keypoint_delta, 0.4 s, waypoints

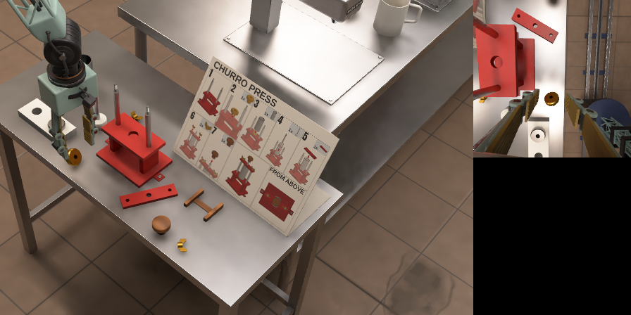R -316 1415 1281, 0 100 0, -74 0 -67, 68. Camera 1514, 6 75 66, 100 -8 0

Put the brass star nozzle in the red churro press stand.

R497505509475500518525500480
